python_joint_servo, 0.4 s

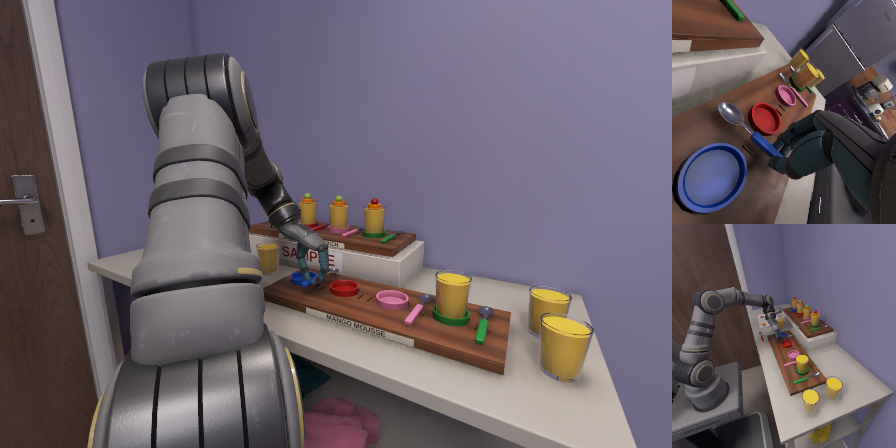R joints -52 31 -17 84 -21 89 129, 427 186 51, -1 0 -100, 1 -100 0, 8, tips 13 29 104, 19 49 105, 6 49 104. Torso joints 440. Base. Camera -40 -154 283, 83 51 -21, 52 -85 0
arm.servo_j([-0.900, 0.535, -0.292, 1.459, -0.363, 1.562, 2.254])
arm.gripper.move(0.008)
arm.move_thumb(0.013, 0.029, 0.104)
arm.move_index(0.019, 0.049, 0.105)
arm.move_middle(0.006, 0.049, 0.104)
torso.move(0.440)
base.move(0.000, 0.000, 0.000)

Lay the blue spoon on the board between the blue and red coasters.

arm.servo_j([-0.904, 0.555, -0.292, 1.486, -0.368, 1.519, 2.281])
arm.gripper.move(0.000)
arm.move_thumb(0.013, 0.037, 0.102)
arm.move_index(0.019, 0.045, 0.103)
arm.move_middle(0.005, 0.045, 0.103)
